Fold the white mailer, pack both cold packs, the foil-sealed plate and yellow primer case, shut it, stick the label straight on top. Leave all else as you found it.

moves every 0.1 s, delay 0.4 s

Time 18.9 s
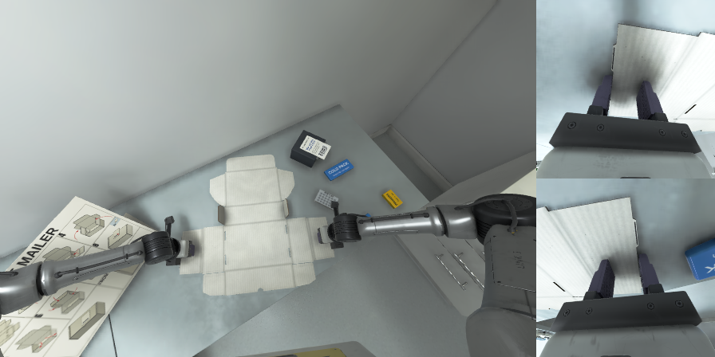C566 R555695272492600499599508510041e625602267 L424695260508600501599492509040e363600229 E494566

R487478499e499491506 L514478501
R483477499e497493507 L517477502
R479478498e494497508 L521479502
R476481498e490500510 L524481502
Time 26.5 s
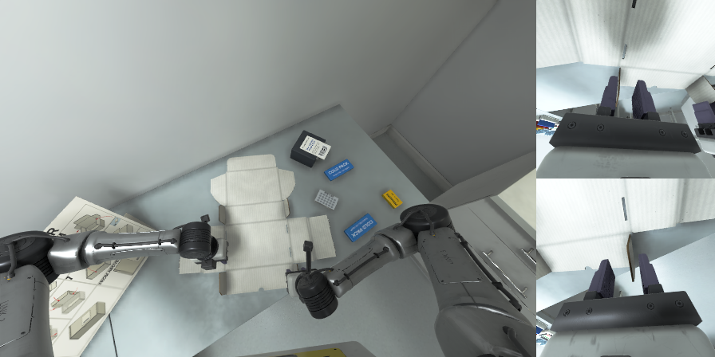C566 R523678241488597522599510511040e600627268 L460673255511597476599491510025e378605251 E494566

R500507501518500502500e498516480 L496508542481500498500
R500507501519500502500e501516477 L497510538481500498500
R500506501519500502500e501515477 L498516526482500498500
R500506501518500502500e502514478 L499523514484500499500
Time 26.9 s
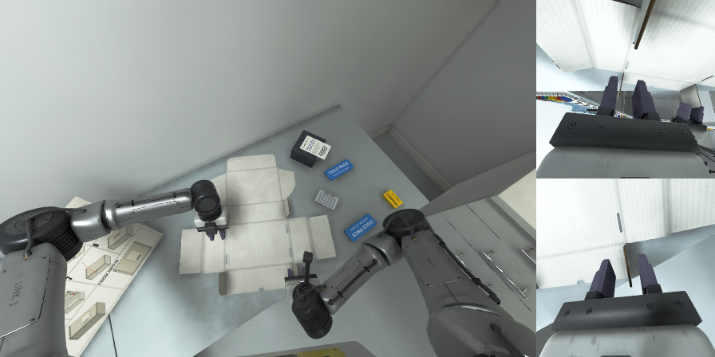C566 R524680242496589546600500509033e593633266 L457672273505587451600500509025e387602262 E494566

R500505500515500501500e503512479 L499526503486500500500
R500504500511500501500e505509481 L499523498489500500500
R500502501506500501500e504504489 L499514497494500500500
L499506499
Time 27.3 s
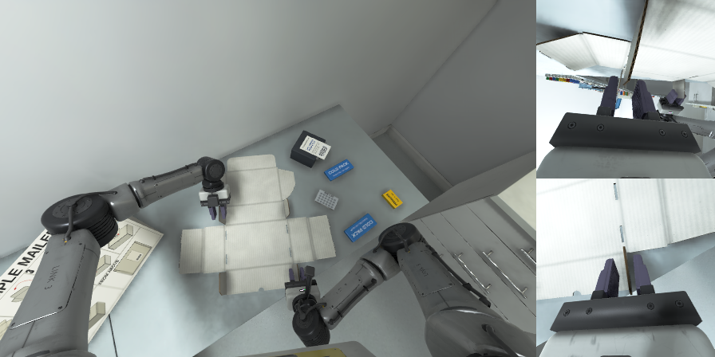C566 R523683242494573568600500509026e593640257 L456676289507570429600499509025e402607269 E494566

hold
hold
R499502503500500500492e502500498 L502502497500500500492
R499505507e504500496 L503504495
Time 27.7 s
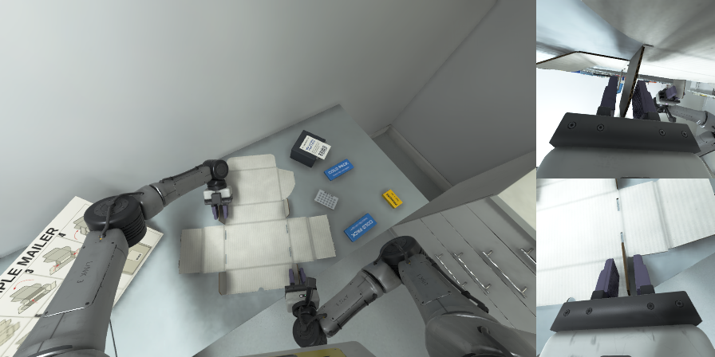C566 R524684243493561579600500509026e594643250 L456685289508557418600500510025e413614271 E494566

R499506509e505500495 L504506494
R499505509e505501496 L503506494
R499503505500500500492e503501497 L502503496500500500492
Re502500498 L500501499501500500500
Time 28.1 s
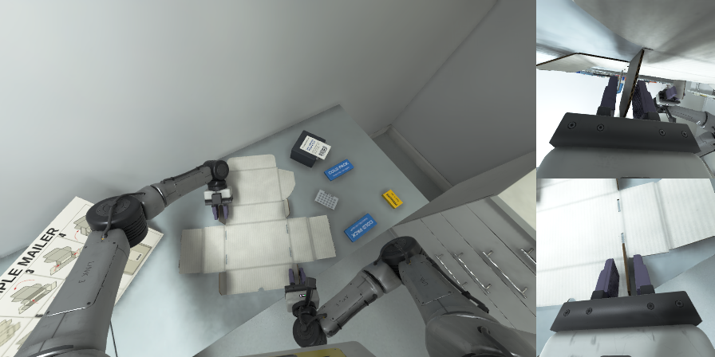C566 R523685243492560579600500509026e595643250 L456686289508557418600500510025e413615271 E494566

R499500501496500500496e505499495 L500500498504500500496
R499500503491500499500e510499493 L500500497508500501500
R499500505487500499497 L501500495513501501497
R499500506484500499500 L501500494516501501500
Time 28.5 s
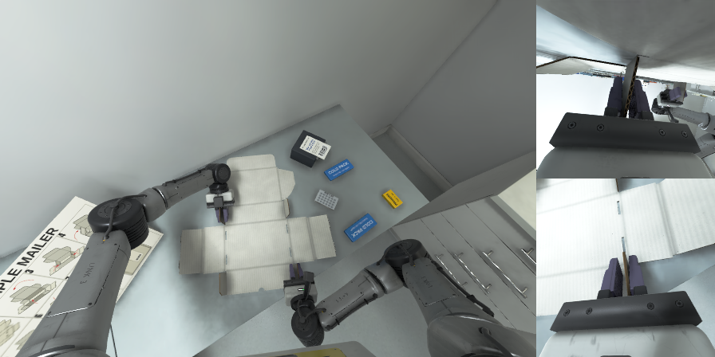C566 R523687246493560579600500509011e597643248 L457687287508557418600500510010e413616270 E494566

R499500507483500498500 L501500493517501501500
R499500507483500498500 L501501493517500502500
R499501507483501499500 L501501493518500502500
R499502506482501499500e503491512 L501502493518501502500
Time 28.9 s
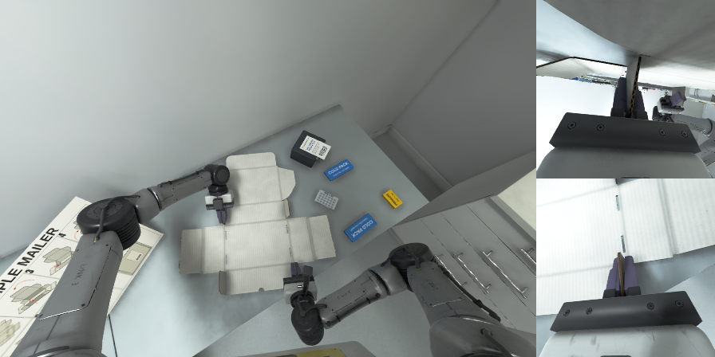C566 R523687247493569572600500509003e600643247 L457687287507566425600500510002e408614269 E494566

R499502506482501499500 L501502493518501501500
R499503506482501498500 L501503494518501501500e486493494
R499503506483501498500 L501503494518501502500e488493495
R499504505483500498500 L501504494518501502500e489496494
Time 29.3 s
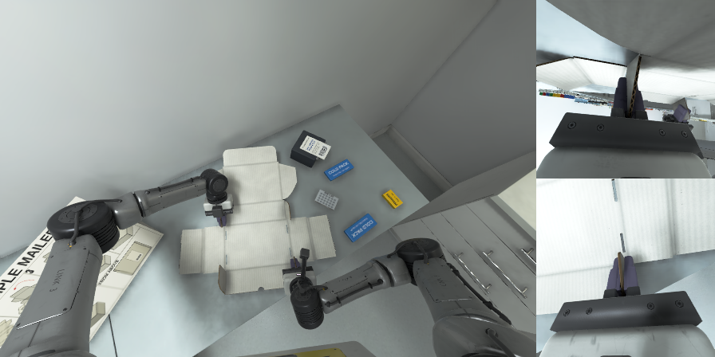C566 R522686250495585553599500510002e602640250 L458687284505583444599500510002e398610266 E494566

R499504505483501498500 L501504494518501502500e490500492
R500504505483501498500 L501505494518501501500e491501492
R500505505483500499500 L501505494517501501500
R500506505483500499500 L501506494517500502500
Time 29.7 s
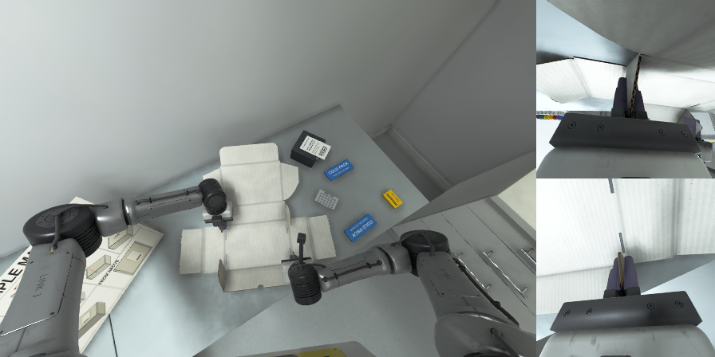C566 R522687252497596529600500510002e603636255 L458687282503594467600500510002e392607263 E494566

R500506504485500499500 L501505495514500502500
R500505503489500499527 L501505496511500501527
R500504501493500499500 L501505497508500500500
R500504501495500499500 L500504498505500500500
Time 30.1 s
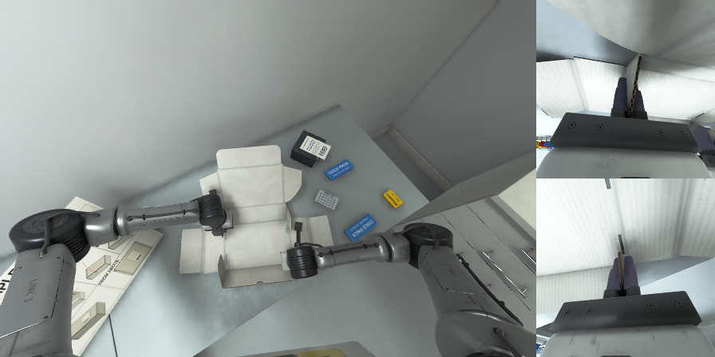C566 R522687254499600505600500510002e603633259 L458688280501600492600500509002e388606260 E494566

R500504500497500500500 L500504498502501500500
R500504501 L500504497
R501506508503500500500 L500507490499500500500
R502509516507500500500 L500510480497500500500
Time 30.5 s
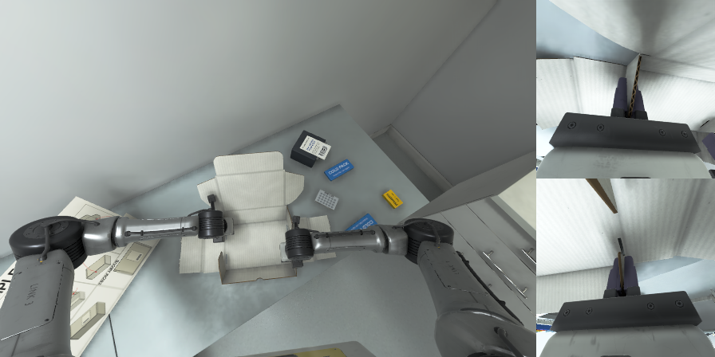C566 R522688255501599487600500509002e602632261 L458688279499599510600500510002e386608257 E494566

R500510521509500501500e499496505 L500511473493500499500
R499509524510500501500 L501509472491500499500
R498510523508500500500 L502509476493500500500e501505497
R499510518504500500500 L502509479496500500500e502505498
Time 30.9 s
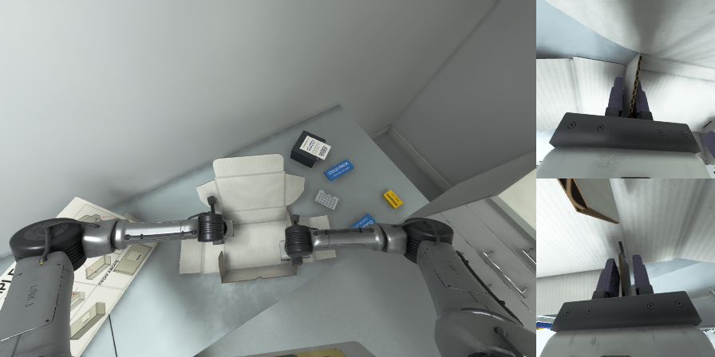C566 R522689257501599486600500509028e602632261 L458689277499599512600500509016e386609256 E494566

R499507510502500500500 L501507487
R500504504
L500502498499500500500
hold
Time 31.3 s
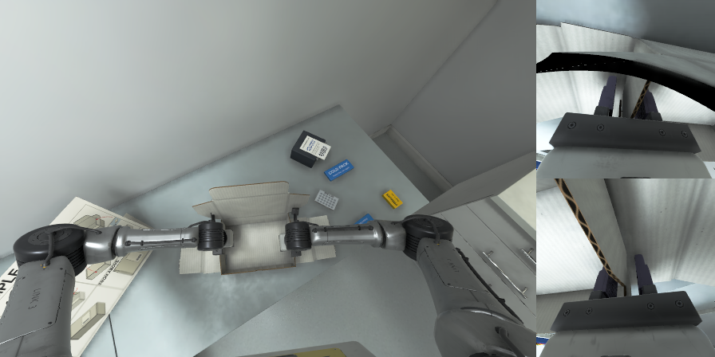C566 R521693267500600498600500509029e601631263 L459693267500600502600500509029e386612254 E494566

hold
L501502498500499500492
L503503497
L503504497499500500500
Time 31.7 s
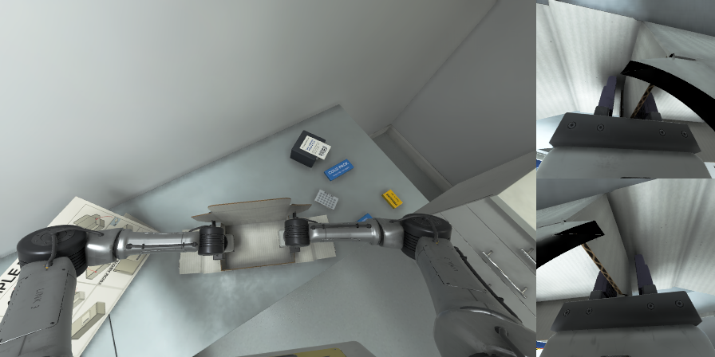C566 R521694269500600500600500509029e601631264 L459694264500600501600500509029e386612253 E494566

R501500500500500500492
R501489500
R501474500 L501503499500500501492
R501458500
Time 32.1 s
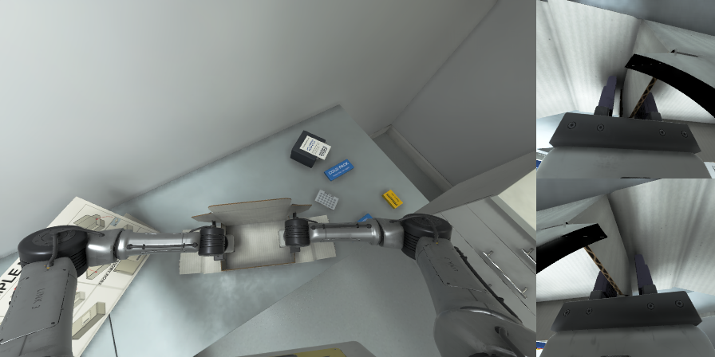C566 R521694269500600500600500509029e601631264 L460694264501600501600499510029e386613253 E494566

R505452501500500502492 L501503499500500500494
R521463502499500509492
R537480503498500516493e558468480 L501504498500500500497
R547491503498500519495
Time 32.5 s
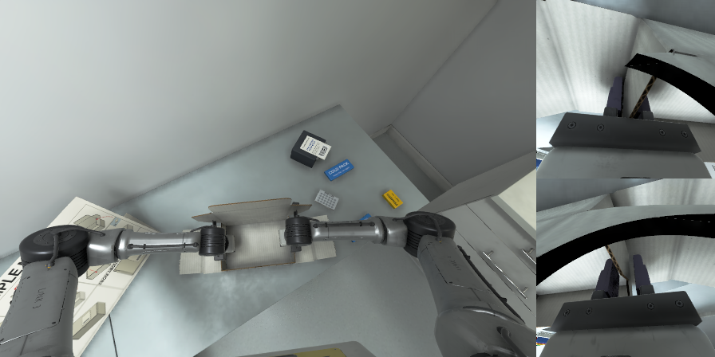C566 R521687269500600500600500509022e602629265 L460694264500600500600500510014e386613253 E494566

R548496504498500519496
R549504503497499519500
R550512503497499519500 L501504498500501500497
R550518504498500519500
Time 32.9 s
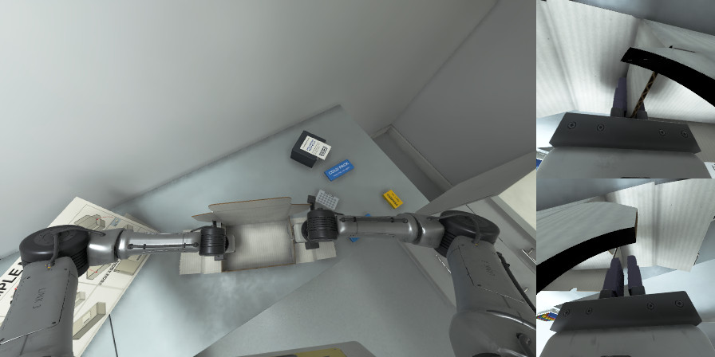C566 R531673271484599499598516509007e616620263 L460694264500600500600500510003e386613253 E494566

R546522504499501518500
R532527503499501516500
R515530501499500514500
R499528500499500511500
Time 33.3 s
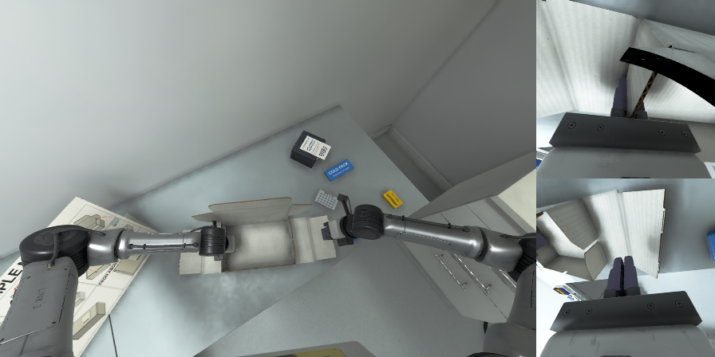C566 R552676272458590495590543509002e639604246 L460694264500600500600500509002e386613253 E494566

R490521498500500509500
R483506497500500507500
R480493496499499506512
R475486497499499505500
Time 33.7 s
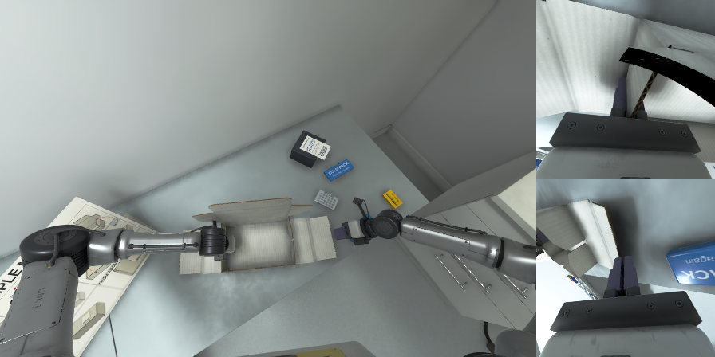C566 R563687274439579494578562507002e644599239 L460694264500600500600500509002e386613253 E494566

R471484497500500503528e495502510
R469483497e494501513
R466482496500500501540
R467483496499500500535
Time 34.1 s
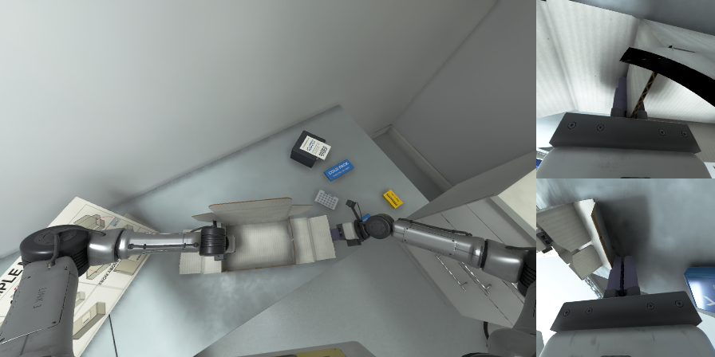C566 R556689273431572493572569507002e641605239 L460694264500600500600500509002e387613253 E494566

R467484496499500500538
R466487496
R465491496500500501522
R464495495500500502500 L500505499499500500500
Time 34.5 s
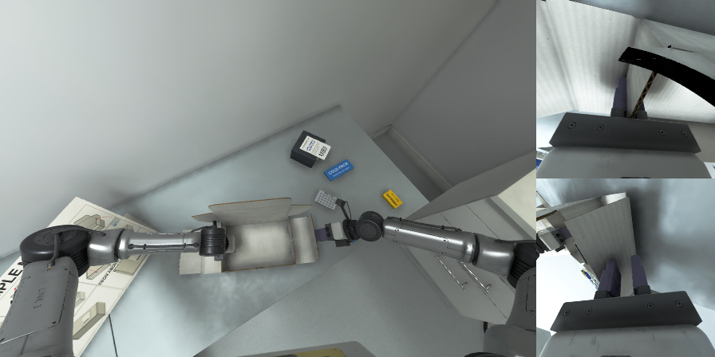C566 R543681272430571494570571507024e639606243 L460694264500600501600500509002e387613253 E494566

R463499495500500502513
R468507496500500499500
R474513497500500495494
R484516498501500490500
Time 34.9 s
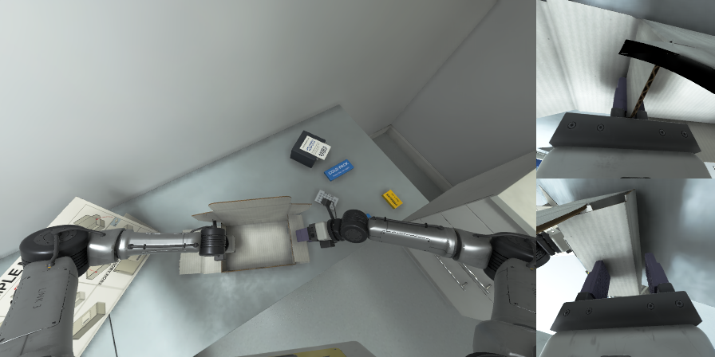C566 R528676271429570493570571506060e633611248 L460694264500600501600500509002e386613253 E494566

R493514498502500487500
R497513499502500485500
R497511499501500486492
R499511499501500486500e484507511
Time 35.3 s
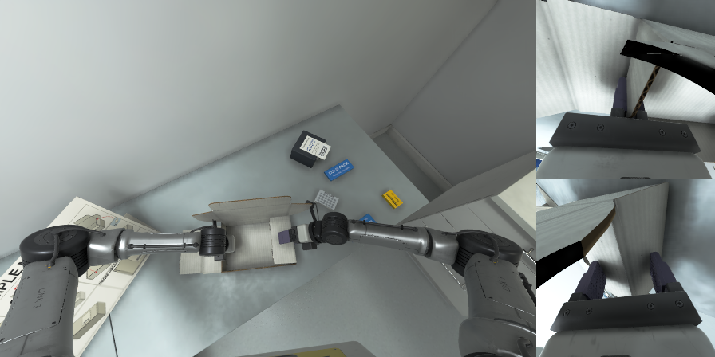C566 R516680269431572493572569506069e624621251 L460694264500600501600500509002e386613253 E494566

R498509499501500487492
R500509499502500488500
R500508499502500489492
R501508499501500489500
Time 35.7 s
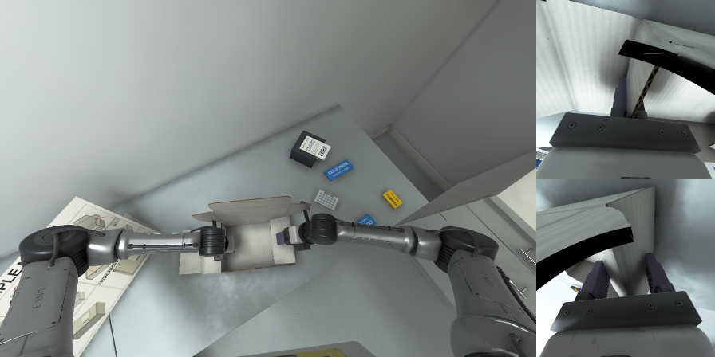C566 R516684269449586495586551508057e618626254 L460694264500600501600500510002e386613253 E494566

R500507499500500489492
R502506499501500489500
R500505499501499490492
R502505499501499490500
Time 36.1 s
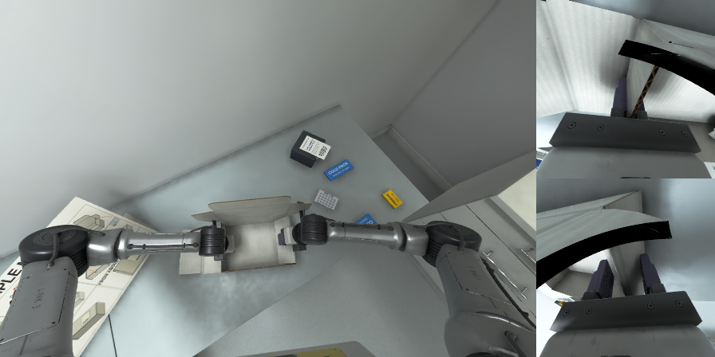C566 R517686269467594497594533509043e612627258 L460694264500600501600500510002e386613253 E494566

R500505499501500490493
R501505499501500489500
R500505499501500489500
R502506499500500490496
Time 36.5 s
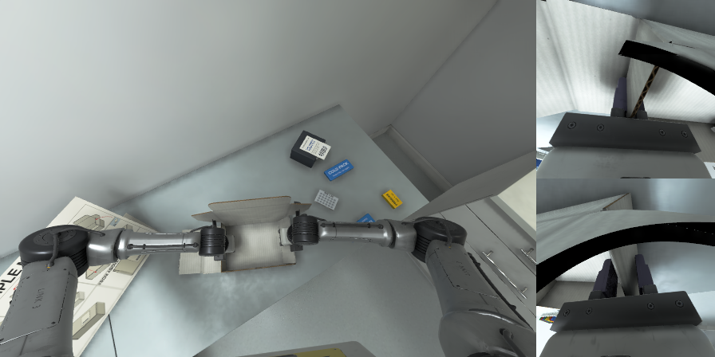C566 R518688270483599499598517509030e607629261 L460694264500600501600500510002e386613253 E494566

R505506499500500490500
R506507499501500490500
R507507499501500489500e488500507
R507507499501500488500
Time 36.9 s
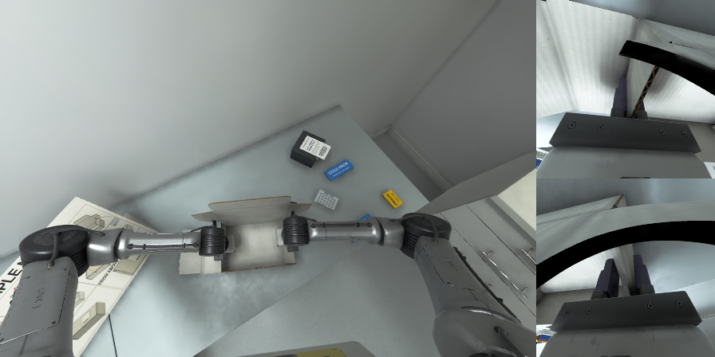C566 R518688270499600500600501509025e600631264 L460694264500600501600500509002e386613253 E494566

R508507499500500488492
R509509499500500490500
R509510499500500493500
R508510499500500495492
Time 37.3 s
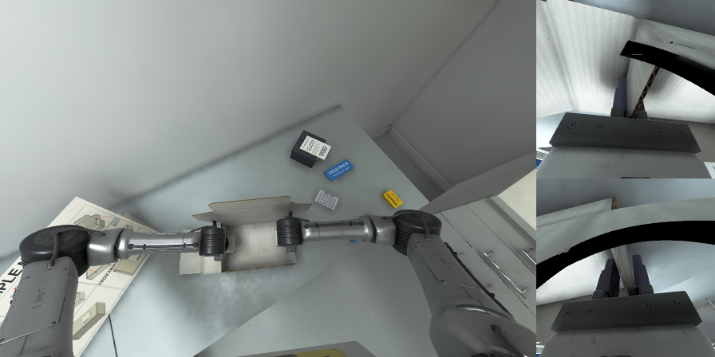C566 R520689270513599502599487509024e596631267 L460694264500600501600500509002e386613253 E494566

hold
hold
hold
R507508499499500496492
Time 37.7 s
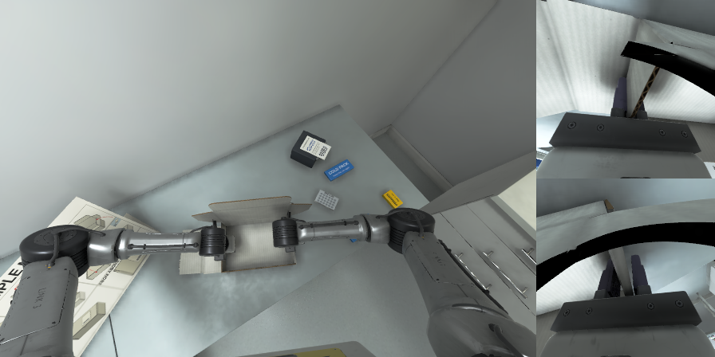C566 R522690270521598503597479509020e593631268 L460694264500600501600500509002e387613253 E494566

R507509499500500496507
R507511499
R507514499500500495507
R507517499
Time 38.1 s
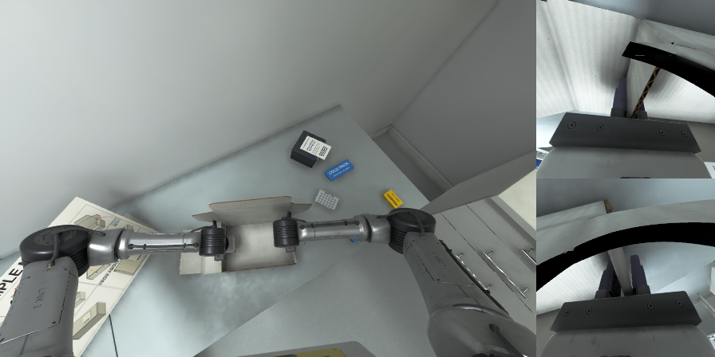C566 R522690270520598503598480509019e593631268 L460694264500600501600500509002e387613253 E494566

R507517499
R507516499500500495507
hold
hold
